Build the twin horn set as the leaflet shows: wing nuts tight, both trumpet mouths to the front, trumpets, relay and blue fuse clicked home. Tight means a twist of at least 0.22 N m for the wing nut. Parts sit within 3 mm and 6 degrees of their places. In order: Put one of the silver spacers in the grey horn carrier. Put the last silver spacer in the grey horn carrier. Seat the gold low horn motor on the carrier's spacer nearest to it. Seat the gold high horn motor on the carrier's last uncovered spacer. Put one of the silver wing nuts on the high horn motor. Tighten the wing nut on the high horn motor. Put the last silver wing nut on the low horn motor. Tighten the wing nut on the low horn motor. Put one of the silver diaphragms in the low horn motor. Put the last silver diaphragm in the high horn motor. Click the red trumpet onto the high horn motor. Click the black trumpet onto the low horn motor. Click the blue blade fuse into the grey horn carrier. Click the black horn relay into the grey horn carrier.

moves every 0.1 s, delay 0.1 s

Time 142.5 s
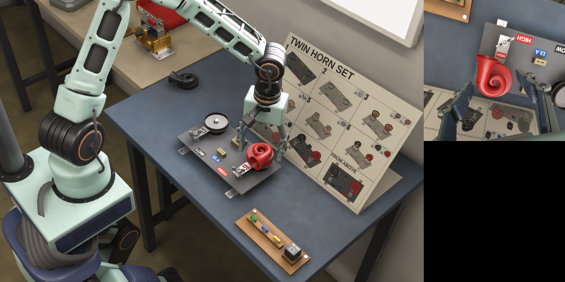C546 R530741481498600499406499534089e456625491

R490469516500495500500
R481476533500489500500
R474486548499479500500
R470495554500469500500
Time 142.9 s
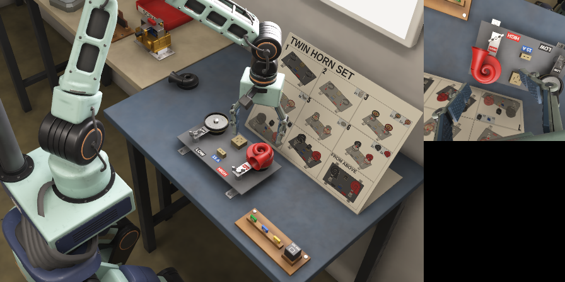C546 R524729491499600499402500522100e445619489

R469499556500464501500
R468499557500462501500
R468500557500463500500
R468500557501463500500
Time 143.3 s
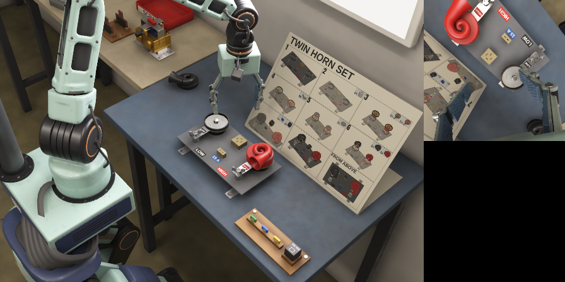C546 R511729515500600498405499468100e438618489

R468500556501464501500
R469500556501464501500
R468501558500463501500
R468502557500463501500e494511520
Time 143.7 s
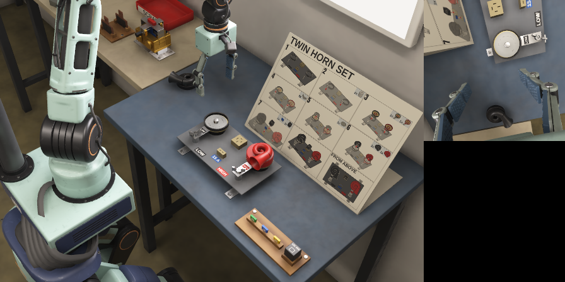C546 R497728540500600498436499423100e435620494

R469506556501463501500e495513522
R470510554501464501500
R473518548501470501500
R477525540501478500500
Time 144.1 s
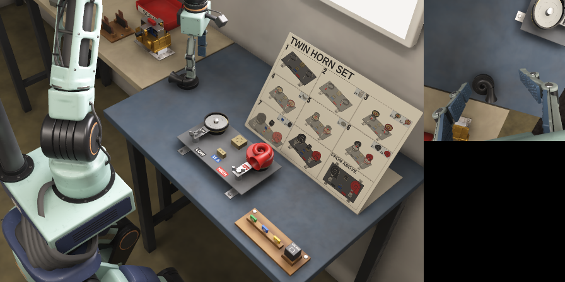C546 R484732564499600498485498401100e433626504

R486526525501488500500
R494522512
R500513503
hold
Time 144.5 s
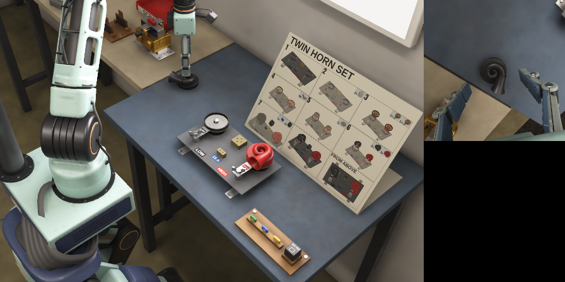C546 R478742573499600498501498400100e434632511

R500500499501500500500
hold
R501501500
R501509500
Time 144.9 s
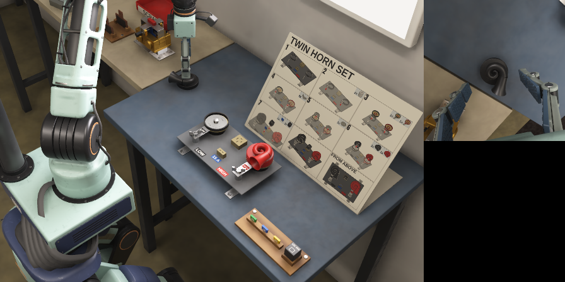C546 R478742573499600499501499400100e434631510

R502518501
R501523501
R501524500
R500522500
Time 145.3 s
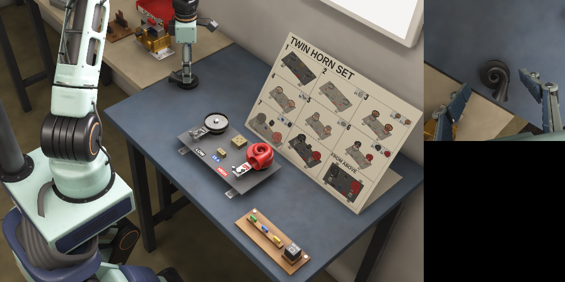C546 R479750573499600499501499400100e435635514

R500517500
R500510500
hold
hold
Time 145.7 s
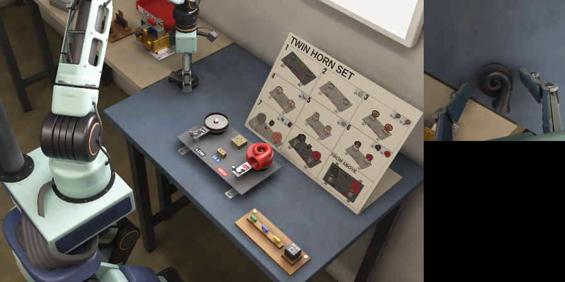C546 R479756573499600499501499400100e436637515

R500499500500499500460
R500499500500499500460
R500500500500500500461
hold
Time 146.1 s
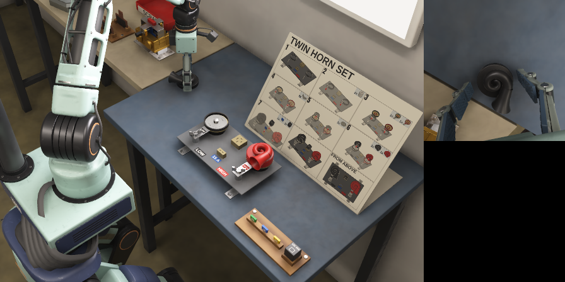C546 R479756573499600499502499400080e436637515

hold
hold
hold
hold
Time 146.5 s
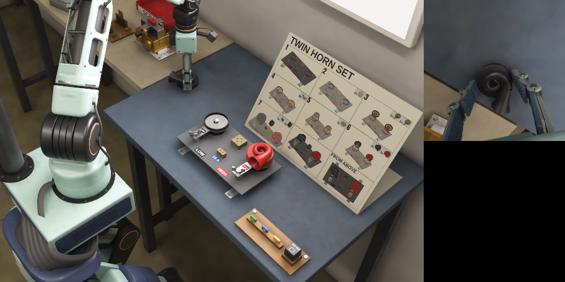C546 R479756573499600499501499400070e436637515

hold
hold
R501487499500498500500
R502472496500494500500
R505460486500485500500
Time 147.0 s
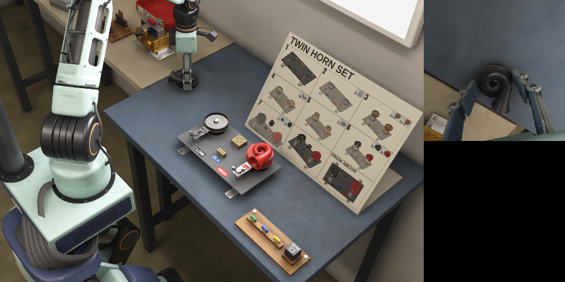C546 R479752573499600499504499400070e436634512

R510457473500475500500
R515464460500470501500
R519474450499468501500
R522486445499467501500
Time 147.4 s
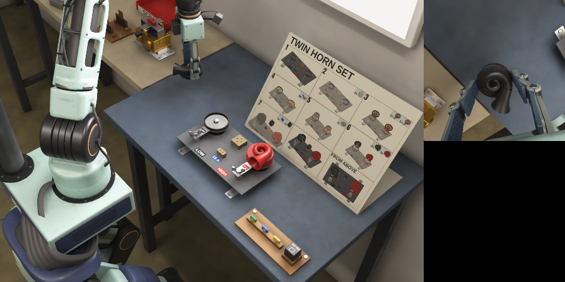C546 R484736560499600500540500408070e438622496

R523493441499466500500
R523499441499466500500
R522502442500466500500
R521504446500470501500
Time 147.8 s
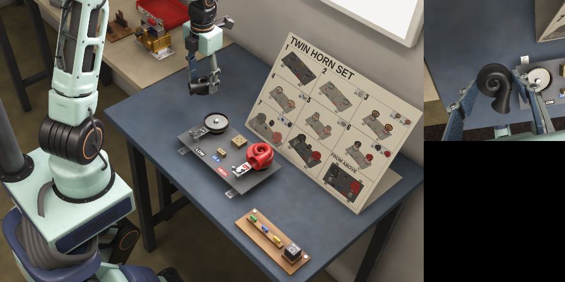C546 R494733535499600499580500439070e442615481

R519506451499476500500
R513509466499486500500
R508511479499494500500
R504507490
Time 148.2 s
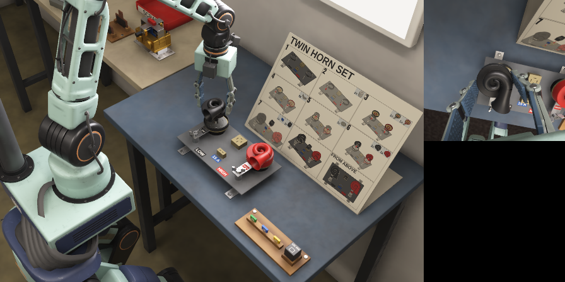C546 R501736516498600500594502465070e444614476

hold
hold
hold
R500502500
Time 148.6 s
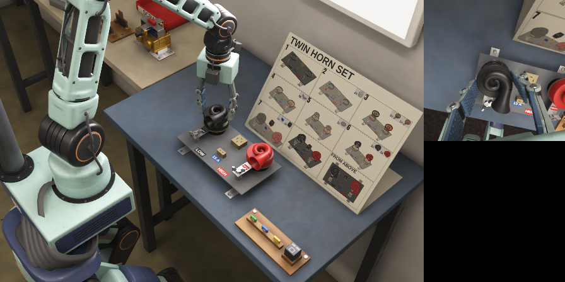C546 R501738515499600499594501466070e444614476

R501504500
R501506500
R500506500
R500506500e499501506
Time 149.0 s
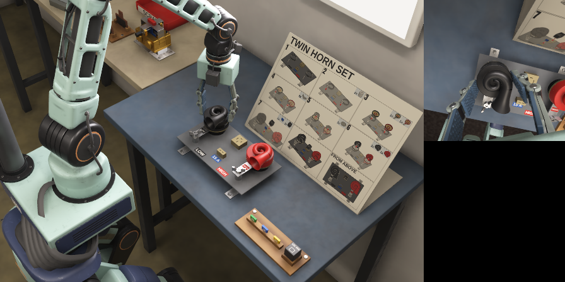C546 R501740515498600499594501466070e445615477

R500505500e500501506
R499506501
R500506500
R500507500
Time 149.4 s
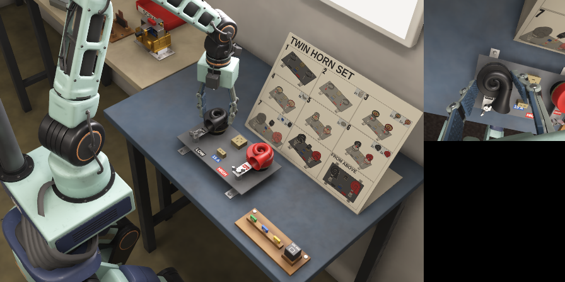C546 R501741515499600499594501466070e445615479

R500510500
R500512500
R500514500
R500515500
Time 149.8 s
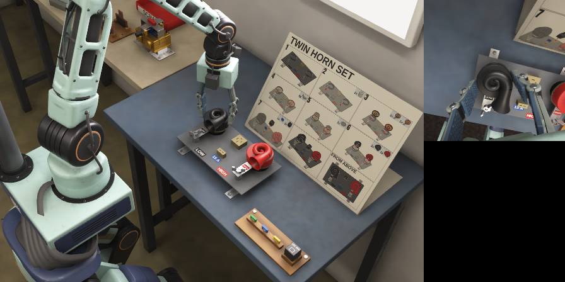C546 R501742515499600499594500466070e445615479

hold
hold
R500510500
R500506500
R500502500
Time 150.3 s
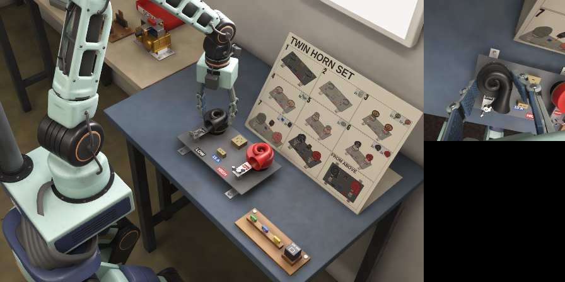C546 R501742515500600499594500466070e445615479

R500499500
R500498500
hold
hold
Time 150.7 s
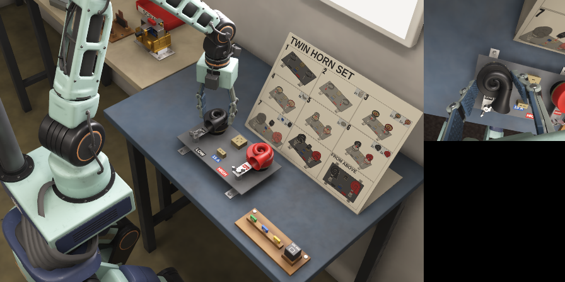C546 R501742515500600499594500466070e445615478

R500499500500500501519
R500500500
hold
hold
R500501500
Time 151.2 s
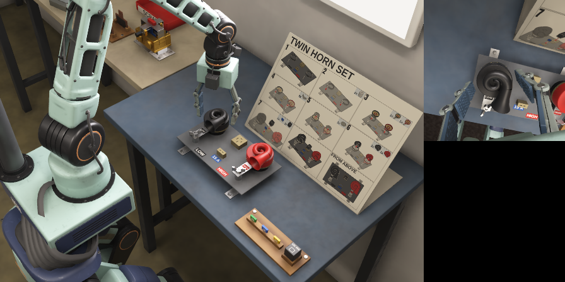C546 R501742515499600499594501466089e445615478

hold
hold
hold
R500486500
R501472497500501500460
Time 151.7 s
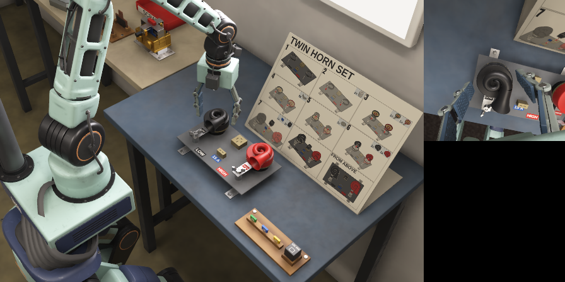C546 R501741515499600499594501466089e445615478

R504466485500506500460
R510469471500512500460
R515480456500523500460
R518493446499534500460
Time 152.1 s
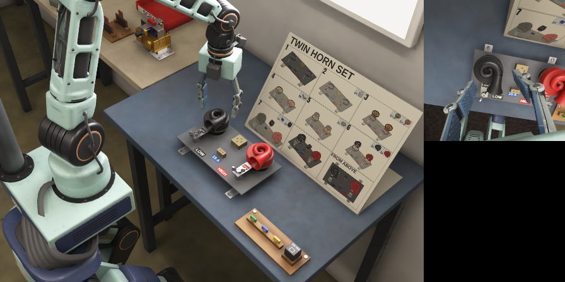C546 R504728506499600500589501453064e440611468

R520499443499539500469
R520500442499540500500
R519500443500540500500
R519501442499540500500
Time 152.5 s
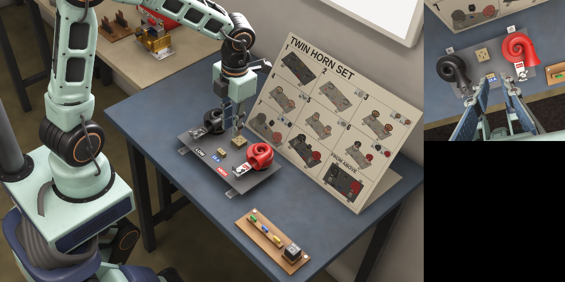C546 R513727482499600500548500412026e441611463

R519501443499539500500
R520500442499540500500
R520500443499540500500
R520502442499540500500
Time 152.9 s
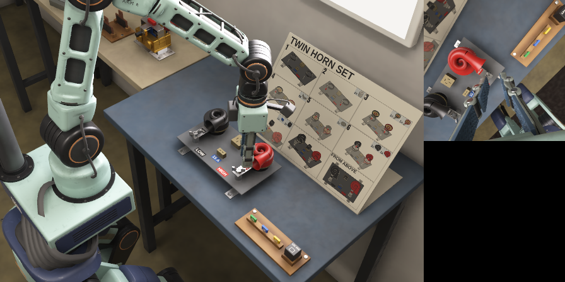C546 R521727457498600500490500401026e448612463

R519509445499539500500e529512507
R517518450499538499500e534516508
R513531464499532499500
R508539477499524499500
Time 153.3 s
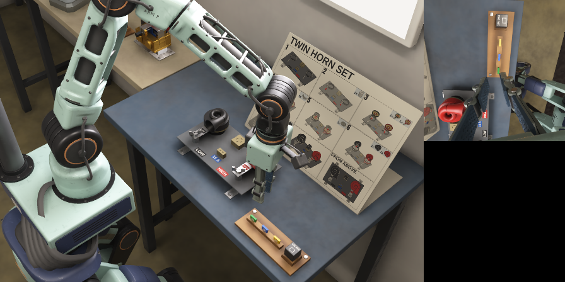C546 R529733434498600501437499423026e463619465

R503536490499513500500
R501526497499505500500
R500514500
hold
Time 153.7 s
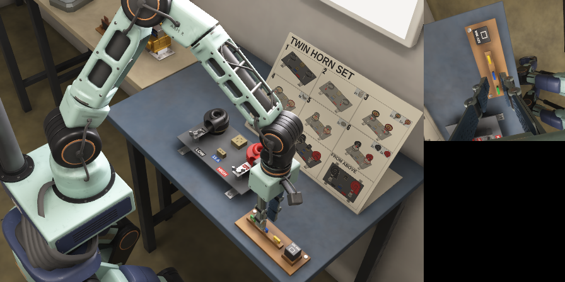C546 R530746430498600500424498435026e471624467

hold
hold
R500507501
R501515501
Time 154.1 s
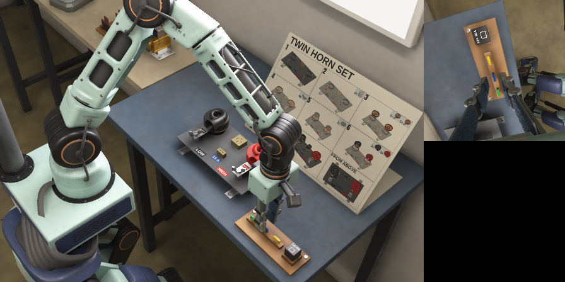C546 R530747430498600500424499435026e472624467

R501517501
R500513501
R499507500
hold
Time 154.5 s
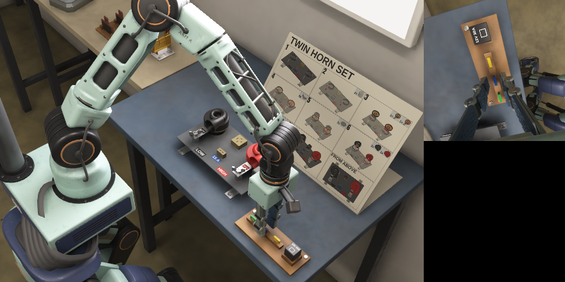C546 R530753430498600500424499435026e475627467

hold
R500500500500501499474
hold
R501500500500500500500
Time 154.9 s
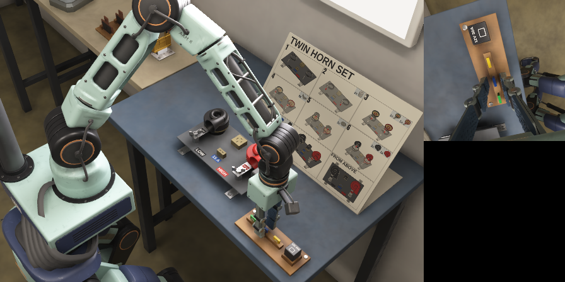C546 R530753430499600500423499436024e474626467

hold
R500500500
hold
hold
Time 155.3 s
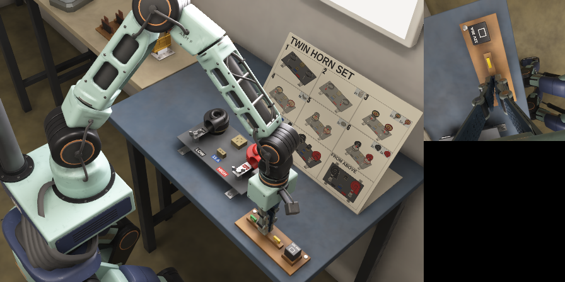C546 R530753430499600500424499435004e474626467

hold
hold
hold
R500486501
R498470504
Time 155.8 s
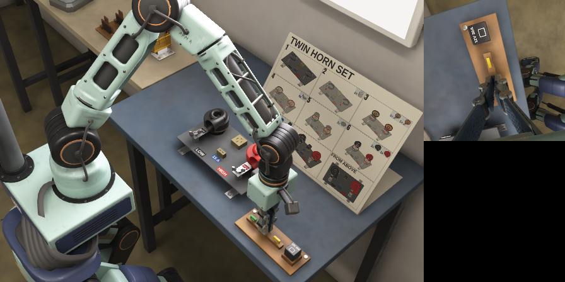C546 R530753430498600500424499435004e473626467

R492459516
R487458530
R481466545
R476478554
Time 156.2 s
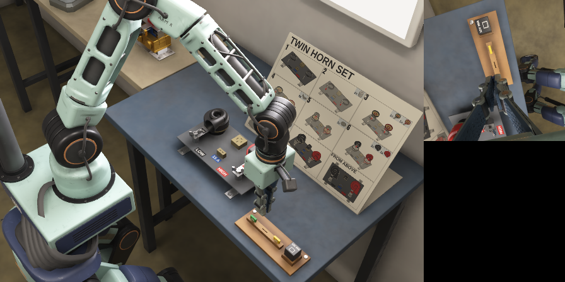C546 R527736439500600500424500435004e456617468

R474489559
R473496561
R473502561
R474506560
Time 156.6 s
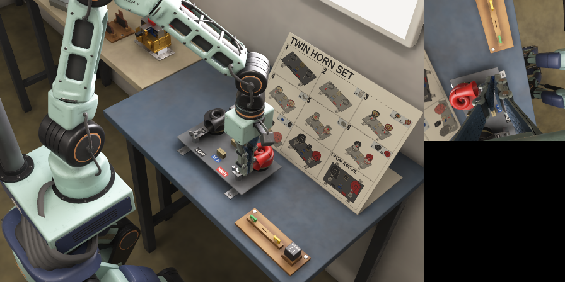C546 R515732465499600499424499435004e442612468

R476512555
R479517547e495502517
R487520530
R494521515
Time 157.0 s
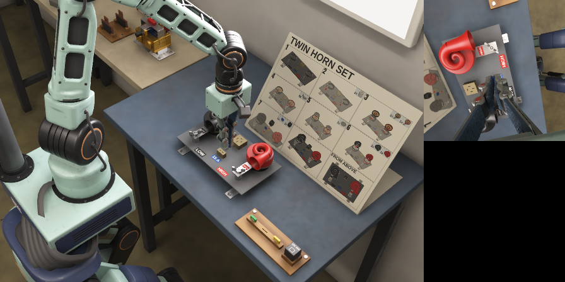C546 R506737487499600499424498435004e439613475

R498514505501500500500
hold
hold
hold
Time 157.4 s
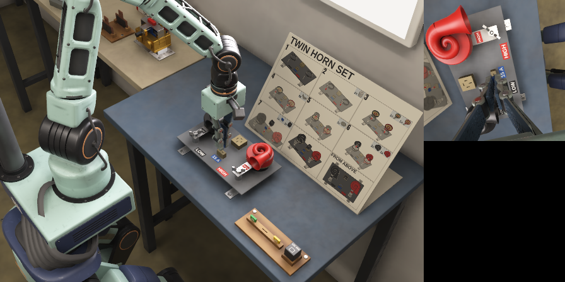C546 R504742489499600499424499435004e441613477

R500502500
R500504500
R500505500
R500505500
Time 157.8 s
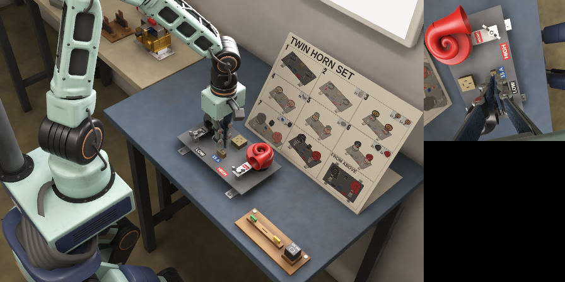C546 R505743489499600499424499435004e441614478

R500506500
R500506500
R500506500
R500508500
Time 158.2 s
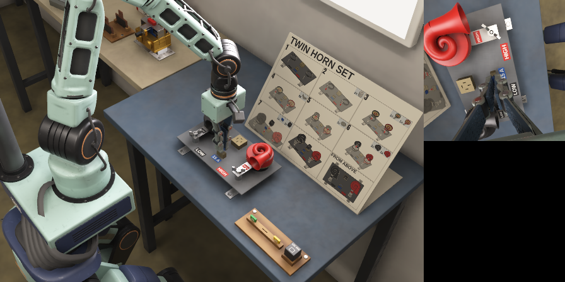C546 R505745489499600499424499435004e442614479

R500511500
R500513500
R500514500
R500516500
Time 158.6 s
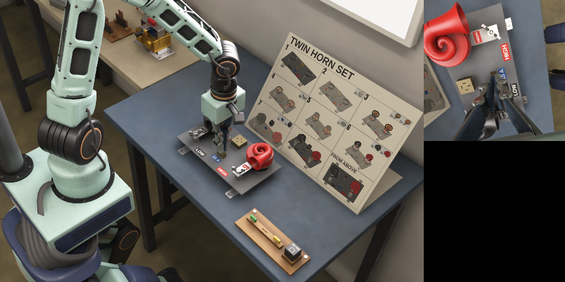C546 R505745489499600500424499435004e443615479

hold
hold
R500509501
R500506500
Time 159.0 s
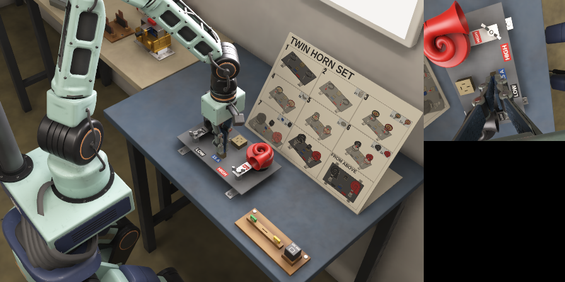C546 R505746489499600500424499435004e443615479

R500502500
R500498500
hold
hold
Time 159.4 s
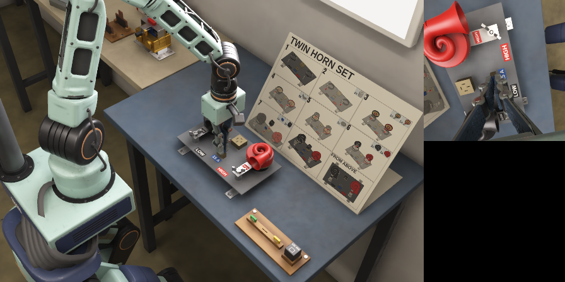C546 R505746489499600499424499435004e443615479

R500499500500500500517
R500500501
hold
hold
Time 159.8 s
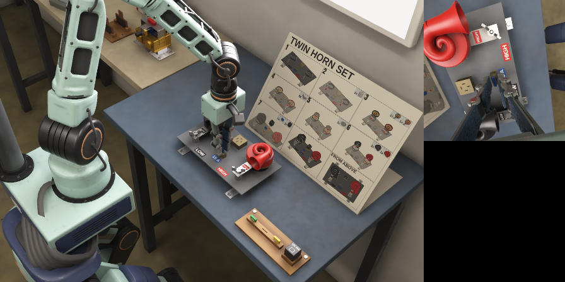C546 R505746489499600500424499435023e443615479

hold
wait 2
R500487499500500500527
R500475495
R502472478
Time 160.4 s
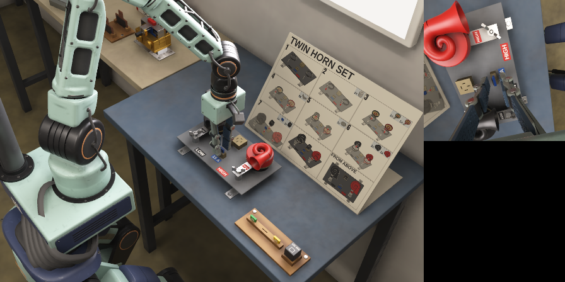C546 R505742489499600499424499435027e440613475

R504478460
R506487447
R509495442
R516499442
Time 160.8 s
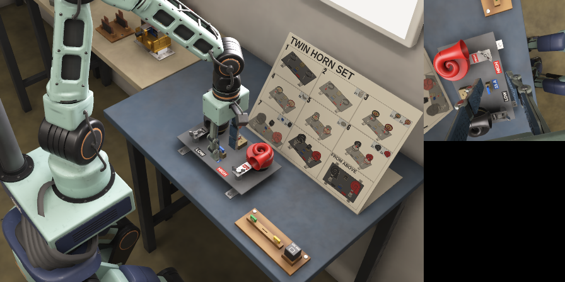C546 R507734471499600500424499435050e438610465

R523500445
R529501446
R532501448
R536500450
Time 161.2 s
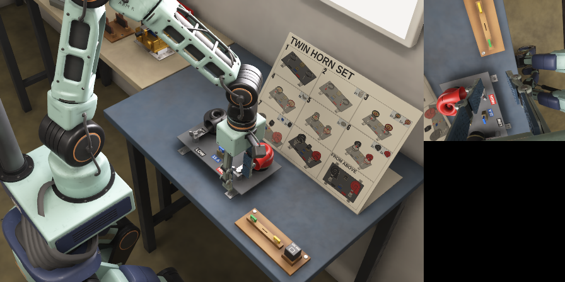C546 R517734447499600500424499435050e451614467

R538500452
R538502454
R538504455
R535508460
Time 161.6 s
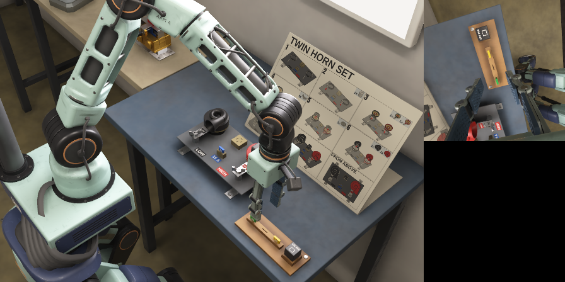C546 R533735427498600501424499435050e471623464

R530511465
R520514477500499499500e525519491
R511515487
R505510496
